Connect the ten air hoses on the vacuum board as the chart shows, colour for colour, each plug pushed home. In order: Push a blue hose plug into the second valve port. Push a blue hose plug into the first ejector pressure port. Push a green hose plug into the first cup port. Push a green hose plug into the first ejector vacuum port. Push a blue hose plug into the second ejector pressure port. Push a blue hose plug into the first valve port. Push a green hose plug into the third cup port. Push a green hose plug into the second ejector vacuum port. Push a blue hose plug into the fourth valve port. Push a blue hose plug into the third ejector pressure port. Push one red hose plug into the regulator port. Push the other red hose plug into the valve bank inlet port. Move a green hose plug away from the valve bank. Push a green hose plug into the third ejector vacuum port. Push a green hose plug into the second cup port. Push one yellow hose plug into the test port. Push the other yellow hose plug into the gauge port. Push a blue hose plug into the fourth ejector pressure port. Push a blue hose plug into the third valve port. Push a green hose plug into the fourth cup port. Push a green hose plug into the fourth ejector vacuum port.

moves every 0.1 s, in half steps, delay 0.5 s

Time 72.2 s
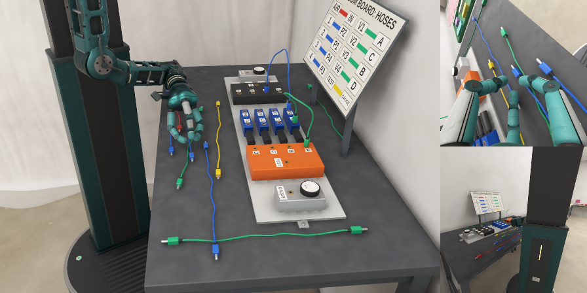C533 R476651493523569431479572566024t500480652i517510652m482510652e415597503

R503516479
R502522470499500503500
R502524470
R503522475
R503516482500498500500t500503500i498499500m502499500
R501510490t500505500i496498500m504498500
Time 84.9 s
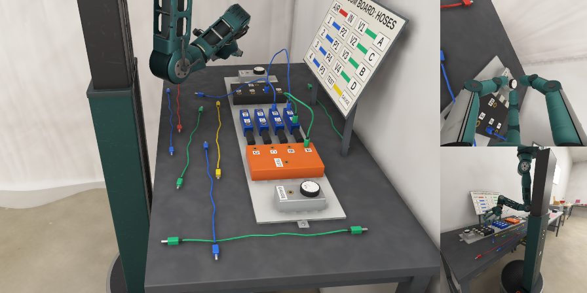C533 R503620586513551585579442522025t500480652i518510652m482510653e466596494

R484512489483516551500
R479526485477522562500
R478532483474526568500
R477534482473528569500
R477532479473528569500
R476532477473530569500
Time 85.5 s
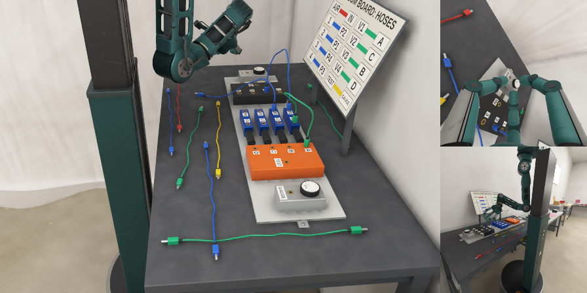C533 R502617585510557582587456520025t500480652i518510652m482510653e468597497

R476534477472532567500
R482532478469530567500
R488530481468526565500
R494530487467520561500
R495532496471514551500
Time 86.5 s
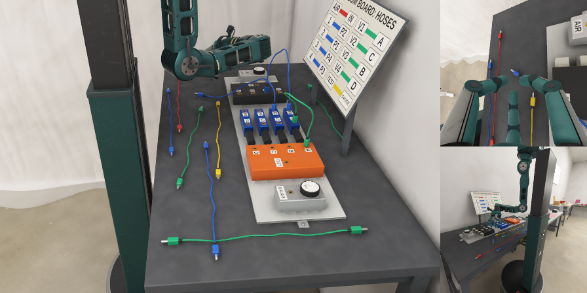C533 R491634575456574551568565466025t500480652i518510652m482510653e473598503

R498504501
R500502500
hold
hold
R498516508
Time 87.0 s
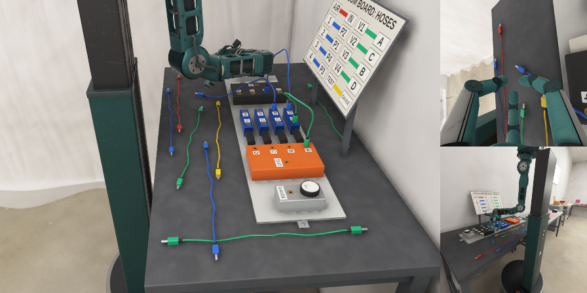C533 R488641575444569546553572456025t500480652i518510652m482510653e477598505

R495532518
R492544524500498500500
R489548528
R482548528
R473542524
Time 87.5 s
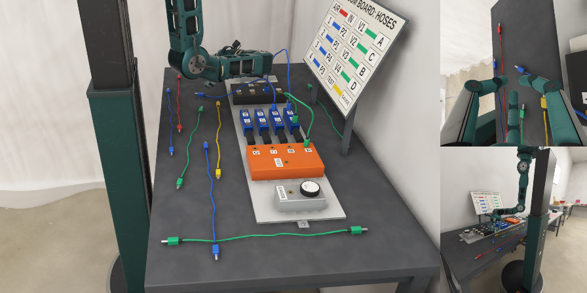C533 R488642575445569546554572456025t500480652i518510652m482510653e477598505

R471532518
R477522512t500502500i498499500m503498500
R488512507t500504500i496498500m505497500
R497508502t500504500
R500506500t500504500i496498500m505497500
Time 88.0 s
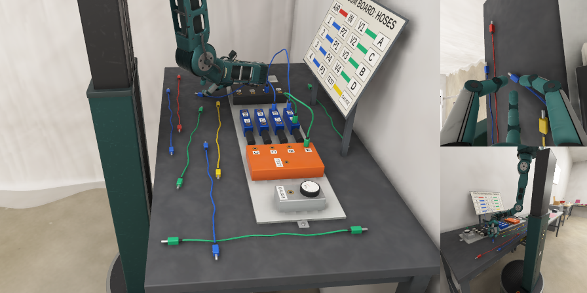C533 R485654582444569545554572456025t500480652i518510652m482510653e481598509

R502506499t500504500i496498500m505497500
R500506500t500504500i501500500m501500499
Rt500504500m500500499
Rt500502499i495497498m506496497
R500506500t500511494i483490491m518489490
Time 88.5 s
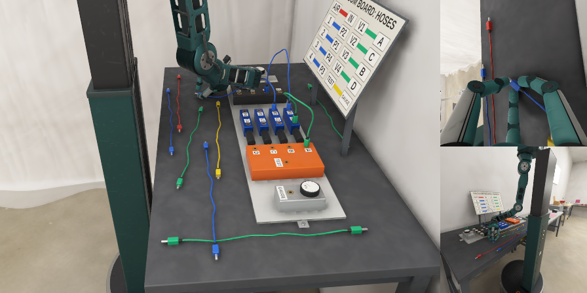C533 R480658584444569545554572456017t500483652i515509652m486508653e482597511

Rt500521486i471483479m531482477
Rt500525481i464479468m538478466
Rt500516489i466480471m536480469
Ri465480469m536479467
R499502498t500514491i462479465m538478463
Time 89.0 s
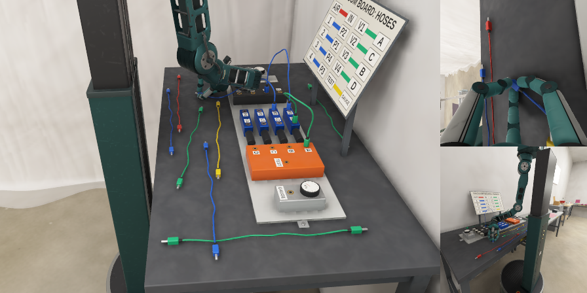C533 R481659585444569546554572457011t500489652i513508652m488507652e482597511

R503488498496500498500t500513491
R507470496491502494500i462479465m538479463
R520456487480512484500t500511492i463480467m537480465
R535448480471522476500t500510493i464480468m537480466
R561440481465532470500i464481468m537480466
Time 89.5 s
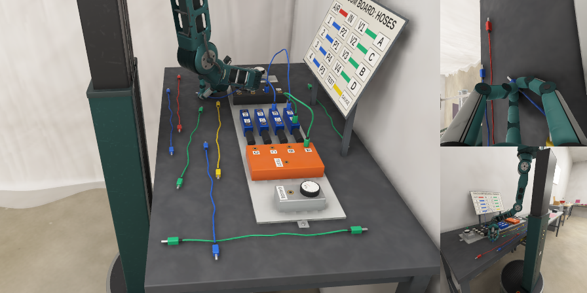C533 R481659585444569546554572457001t500500645i512507651m489506652e482597511

R584434490461538468500t500509494i463481467m538480465
R602438509460536473500i463481467m538481465
R614446527458530482500i463481468m538481466
R619460539457532487500t500508495i463482469m537481467
R622472544455540485500i464482469m537482467
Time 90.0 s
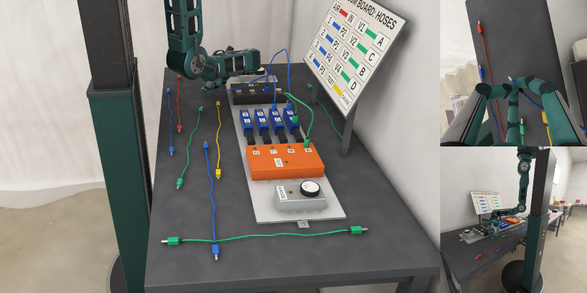C533 R487650581459583538557556440001t500500645i512507651m489506652e476598504

R622486539454548479500i464482469m537482467
R617496528454550475500t500507496i464483469m537482467
R608502498446548475500i464483469m537483467
R593506468440542479500t500506496i464483469m537483467
R570510442438534487500i464484470m537483468
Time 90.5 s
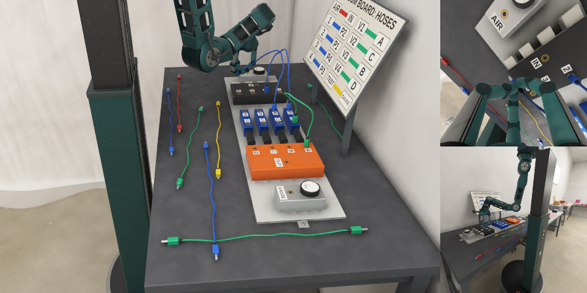C533 R516636586485598511540516410001t500500645i512507651m489506652e485597514

R546514431443528496500t500505497i464484470m537484468
R526522444460518499500i464484470m537484468
R511528465476510499500i463483468m538483466
R503524482489506497500t500505498i463483468m538483466
R500516493i463484469m538484467
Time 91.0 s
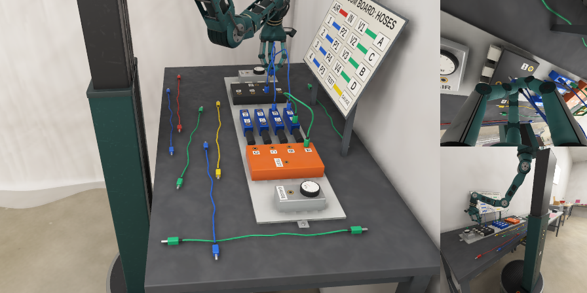C533 R545636585500594465498465406001t500500645i512507651m489506652e502587537

R502508499t500504498i464484470m537484467
R502504499t500504498i464485470m537484468
R500502500t500503499i464485471m537485469
Rt500502499i465485471m536485469
Rt500501500i465486472m536485470
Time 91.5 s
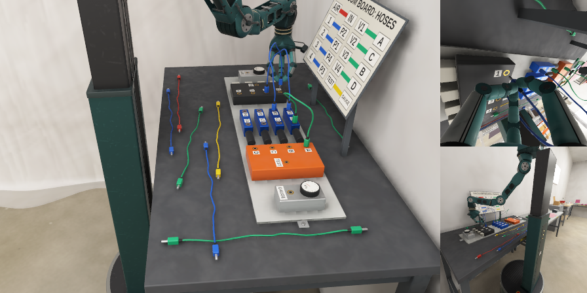C533 R550641573494581442486441420001t500500645i512507651m489506652e508582543

R500500500i465486472m536486470
Rt500501500i465486472m536486470
R500506500497500499500i465486472m536486470
R499510503496500500500t500500501i465486472m536486470
R499514503496500500500i465486473m536486471
R498514501i465487473m536486470
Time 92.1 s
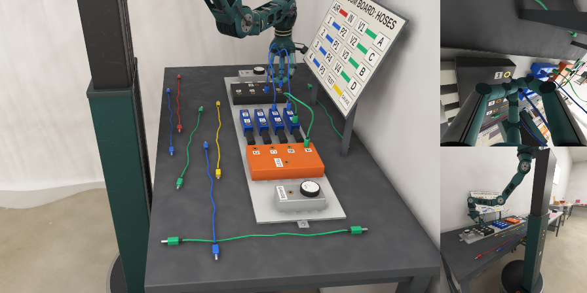C533 R550642573494581442486442420002t500499646i512507651m489506652e508582543

R499516498t500499501i465487473m536486471
R501516497i465487473m536487471
R500518496i466487473m536487471
R500522496t500498501i466487473m536487471
R500522496i465487473m536487471
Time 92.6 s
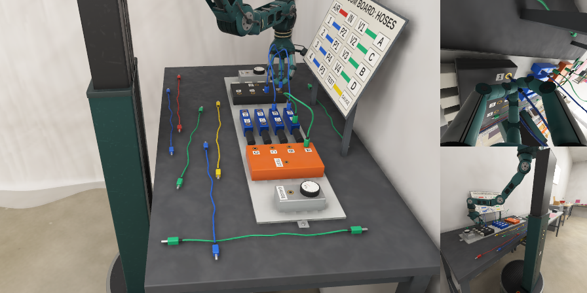C533 R550644574494580440486440422002t500499646i512507651m489506652e509581544

R499524494i465487473m536487470
R500524493t500513491i469482476m532481473
R501520494t500515489i467481473m534481471
R500520496i466481472m535480470
hold
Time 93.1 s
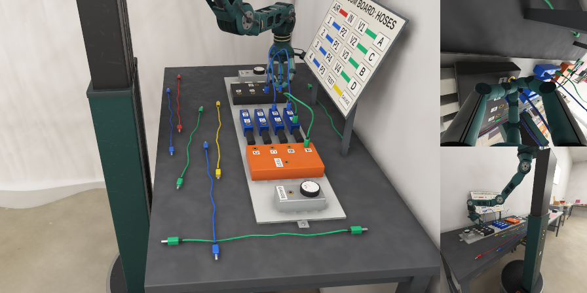C533 R550647574495579439486439422002t500498646i512507651m489506652e509580545

Rt500513490i465480471m536479469
Rt500514490i465480470m536479468
Rt500510492i472484479m529483477
R500506496t500503498i489494495m511494494
R499498498500500500500t500499500i500500501m500500501
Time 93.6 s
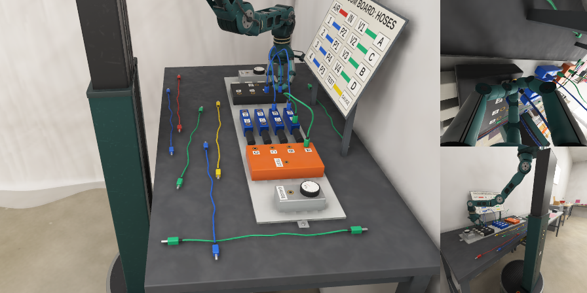C533 R550649574495579439486439422001t500500645i512507651m489506651e510580545

R500498500t500498501i501500500m499500500
R499496498t500499500i499499499m501499499
R499492498t500499501i499500499m501499499
R500488500t500496500i502501499m498501499
R500482504t500487504i505503499m495503499
R502474511t500484506i506503500m494503500
R503462519498494497500t500487506i504502501
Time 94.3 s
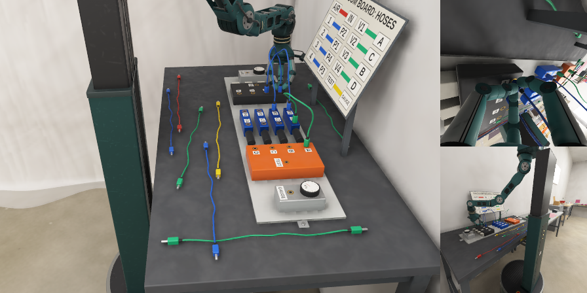C533 R550648574495579439486439422004t500500644i514508652m487507653e509581545

R502450529497486492500t500492504i500500501m498501501
R492440548497470483500
R484430557491456475500
R491420539486446471500t500499500
R510412508482442471500t500499500
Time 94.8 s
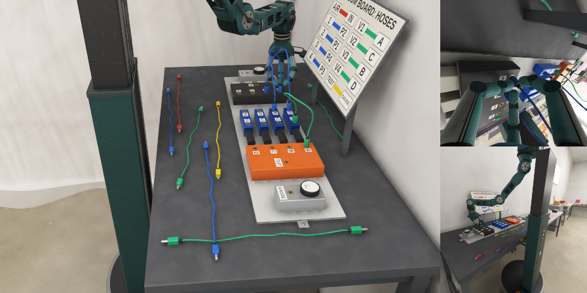C533 R550644575495579440486439422018t500488648i518510651m484509652e509580545

R532414468479450478500
R547420435475460483500
R551432411473468487500
R546440400473470487500
R536448392470468483500
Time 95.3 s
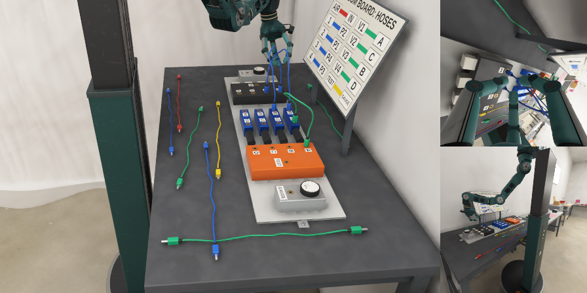C533 R550627586527574439499436423025t500480652i518510652m482511653e502580550

R529452388468466480500
R519456384466466479500
R512460379461466480500
R503464377457466484500
R497468379458468489500
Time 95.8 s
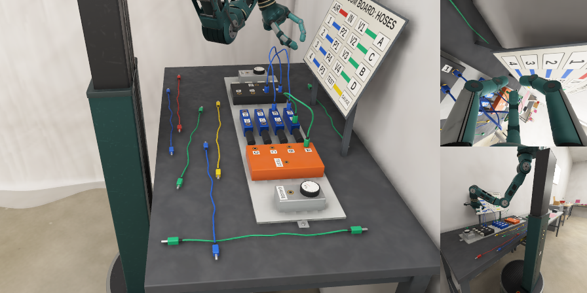C533 R561607569561555443514421440025t500480652i518510652m482511653e497587540

R493472391460472492500
R491476407462476493500
R491480430469482496500
R492486450476488496500
R496494474
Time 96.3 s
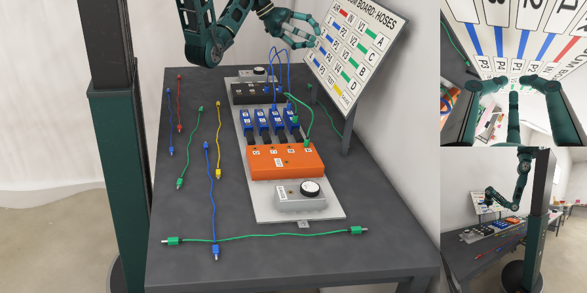C533 R566594539585526454514405473025t500480652i518510652m482511653e485597516

R499498491496498498500
hold
hold
B499500500
B493500500
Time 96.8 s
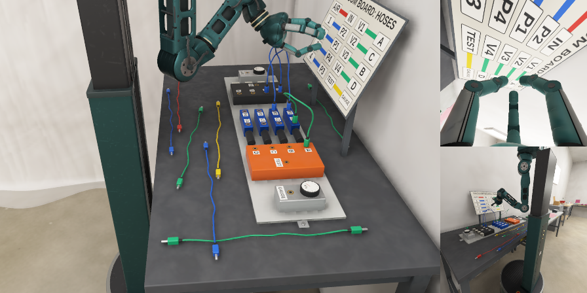C533 R565588518594510468512401505025t500480652i518510652m482511653e470597499

B481500500
B468500500
R490496499500500500500 B456500500
B446500500
B439500501
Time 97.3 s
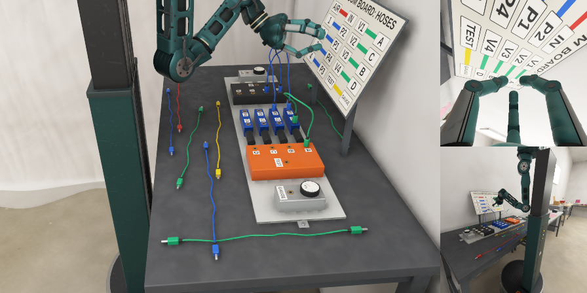C533 R565587516595508469511401506025t500480652i518510652m482511653e468597498

B436500501
B437500500
B440500500
B446500500
B455500500
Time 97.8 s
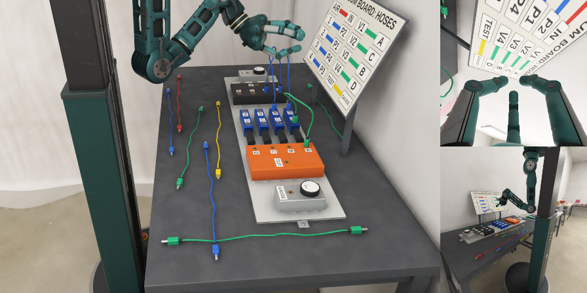C533 R547588514595509469511401506025t500480652i518510652m482511653e450597496

B466500500
B479500500
hold
hold
hold
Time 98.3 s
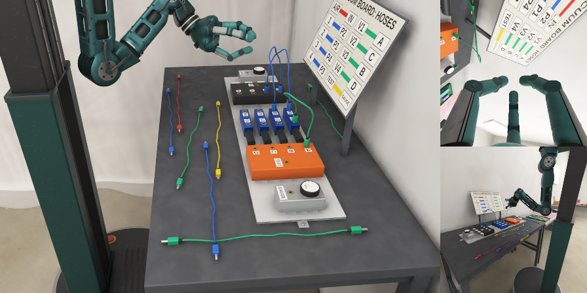C533 R514587510595509469511401506025t500480652i518510652m482511653e418597492

hold
hold
hold
hold
hold
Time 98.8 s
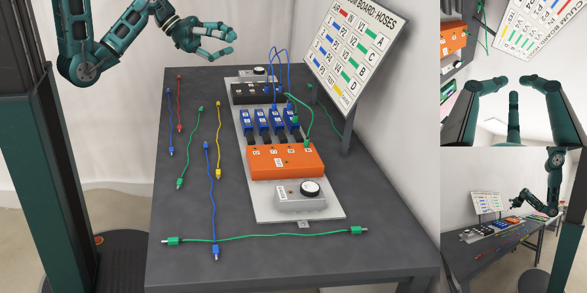C533 R504587509595509469511401506025t500480652i518510652m482511653e408597491

hold
hold
R497492492493498507500
R497490483482494516500
R493514469472490527500
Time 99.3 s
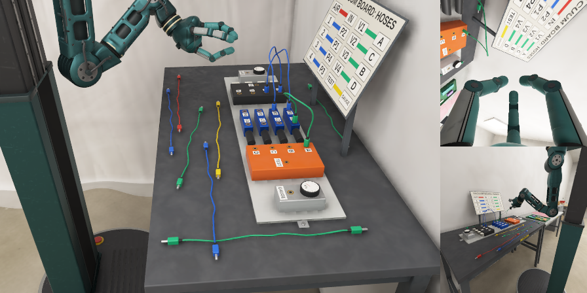C533 R504587509595509469511401506025t500480652i518510652m482511653e408597491

R488544458465488538500
R479570447460486549500
R473584442457482555500
R471584443455480557500
R474580443455478557500
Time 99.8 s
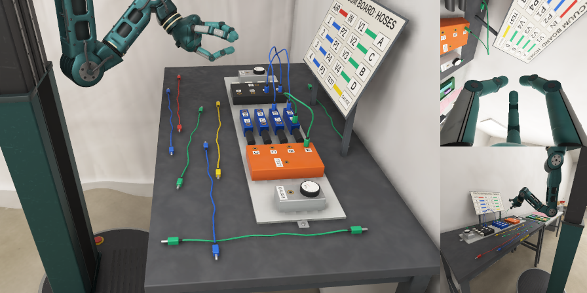C533 R504586508595512470517402513025t500480652i518510652m482511653e409597492

R476576447456478558500
R476572447455480559500
R476568447455480559500
R474566448457480560500
R471566450458480562500
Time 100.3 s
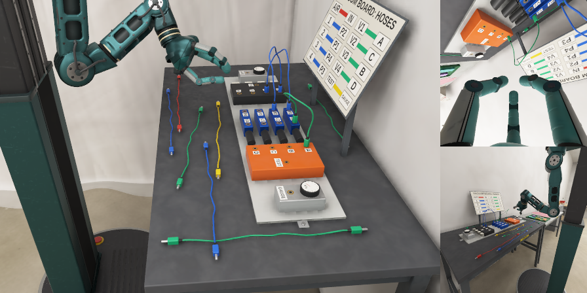C533 R499605494587542474549429550025t500480652i518510652m482511653e404597492

R470564455458482562500
R469562463459484563500
R466560469462486564500
R465554475465488565500
R463548478465492565500
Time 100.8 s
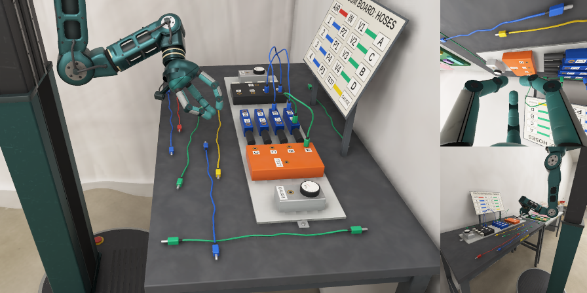C533 R491625479561571466559487580025t500480652i518510652m482511653e405597494

R465542482469496560500
R470534483474498549500
R476528484485498536500
R483524487491500522500
R489516490496500512500
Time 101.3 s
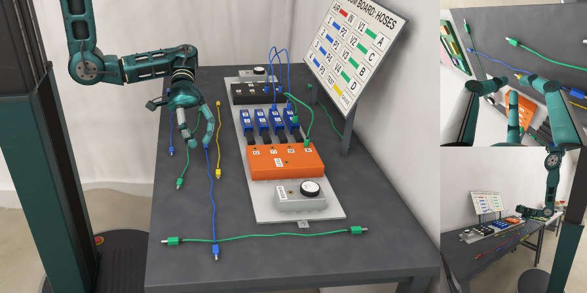C533 R481641469522580445536546581025t500480652i518510652m482511653e412598496

R494510494499500506500
R498506497
hold
hold
hold
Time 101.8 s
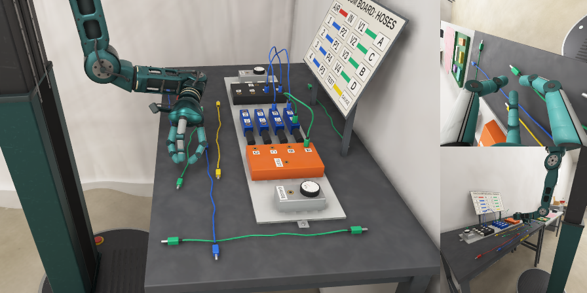C533 R473650464493570429510571570025t500480652i518510652m482511653e420598499

R498508489
R496518479
R495524473
R494524471
R496520474
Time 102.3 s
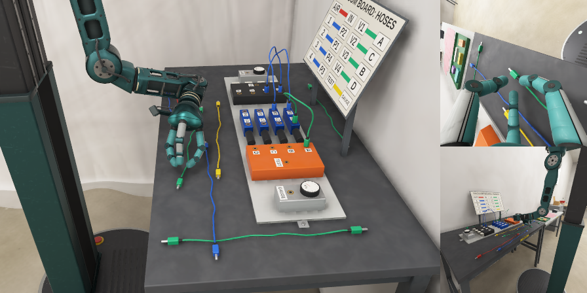C533 R472651463491570429509572569025t500480652i518510652m482511653e421598499

R497514481t500502500i498499500m503499500
R499510491t500505500i496498500m504497500
R501508497m505497500
R500506500t500505500i496498500m505497500
R500504500t500505500i496498500m505497500
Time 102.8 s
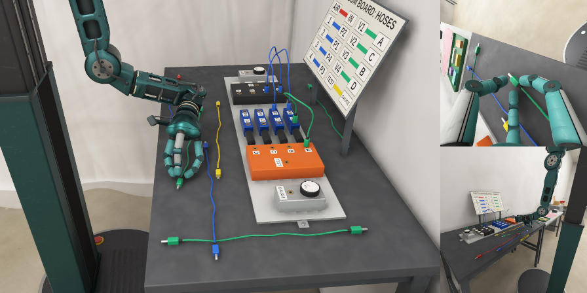C533 R471657457491570429509572569025t500480652i518510652m482511653e421598499

R500504500t500505500i499499500m501500500
R500506500t500502499i496498498m505497497
Rt500510494i485491491m516491490
Rt500518488i475485482m527485480
Rt500522484i468482474m533481472
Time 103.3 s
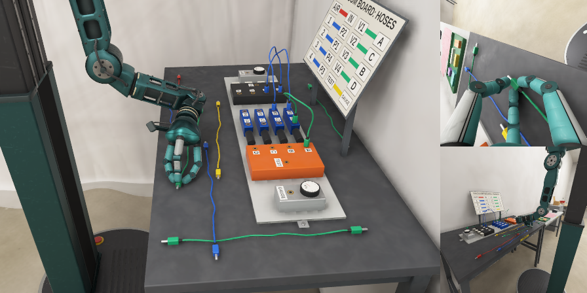C533 R471659455491570429509572569014t500485652i514508652m487508653e422598499

Rt500518487i465480469m536479467
Ri464479467m536479466
Ri463479466m537479464
R500502500i463479465m538479464
R503488501503502501500t500514490i463479465m538479464
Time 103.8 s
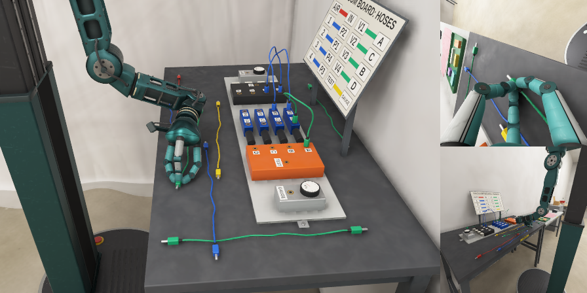C533 R471659455491569429509572569004t500497647i512507651m489506652e422598499

R507468500504504500500
R518444498508506497500t500513491i462479464m538479463
R530426495513508494500t500512492i462480465m538480464
R549410488521512489500i462480465m538480464
R564400481526516486500t500511492i462480465m538480464
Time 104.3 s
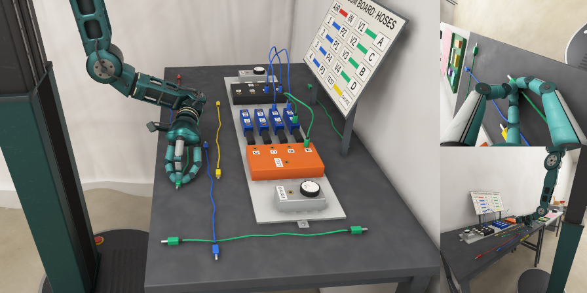C533 R471659455491569429509572569001t500500645i512507651m489506651e422598499

R573394480532514483500i463481465m538481464
R576400485538512481500t500510493i463481466m538481465
R588426501551508480500i463481466m538481465
R602462519563504477500t500510494i462481466m538481465
R604502538569502478500i462482466m538482465
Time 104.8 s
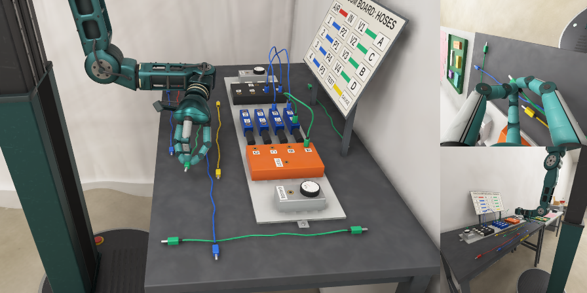C533 R480641454490579440519561577001t500500645i512507651m489506651e422598498

R600532553570502480500t500509494i462482465m538482464
R594544564571504481500i462482466m538482465
R590548568571506481500t500508495i463483467m538483466
R580548563564508481500i463483466m538483465
R565548554556510484500t500507496i463483467m538483466
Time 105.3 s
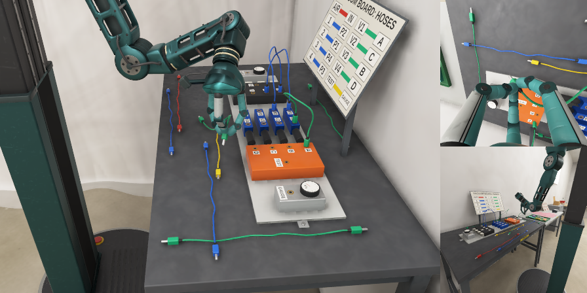C533 R504623456503598482533516593001t500500645i512507651m489506652e444593494

R544544536537508488500i463483467m538483466
R523538518521506492500i462483466m538483465
R508528509t500506496i463483467m538483465
R502518503503502498500t500505497i463484468m538484466
R498510501i463484468m538484466
